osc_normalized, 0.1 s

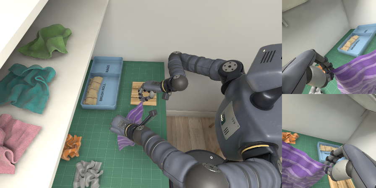R 476 -173 1033, 34 8 -94, 85 -45 27, 0, tips 16 42 123, 23 55 125, 6 54 125, -10 43 56, -22 42 51. L 569 -12 1036, 11 -31 -94, -83 49 -26, 0, tips 15 -41 123, 23 -54 125, 6 -55 124, -10 -43 56, -22 -42 51. Base. Camera 463 447 1840, 3 -63 -78, -100 -4 0

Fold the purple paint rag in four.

[0.000, 0.000, 0.000, 0.008, 0.001, -0.012, 1.00, 0.000, 0.000, 0.000, 0.000, 0.000, 0.000, 0.000, 0.000, 0.000, 0.000, 0.000, 0.000, 0.000, 0.000, 0.000, 0.000, 0.000, 0.000, 0.000, 0.000, 0.000, 1.00, 0.000, 0.000, 0.000, 0.000, 0.000, 0.000, 0.000, 0.000, 0.000, 0.000, 0.000, 0.000, 0.000, 0.000, 0.000, 0.000, 0.000, 0.000]
